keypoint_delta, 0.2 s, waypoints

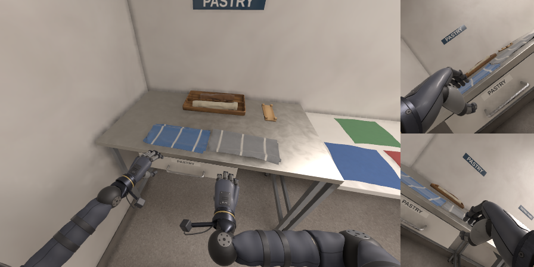R 77 520 321, 12 72 68, 12 -69 71, 24, tips 15 27 124, 21 66 125, 4 67 125, -13 67 121, -28 68 110. L -191 554 439, 32 70 64, -31 71 -63, 56, tips 15 -13 125, 21 -85 125, 4 -83 126, -12 -84 122, -27 -83 109. Base. Head 11 40. Camera 1450, 0 64 77, 100 0 0

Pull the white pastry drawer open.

R500500500500503496501497503t500499500i500500500m500500500r500500500l500500500 L519517494500486515486510494t500492500i500512500m500511500r500511500l500504500 B500500500 E500500
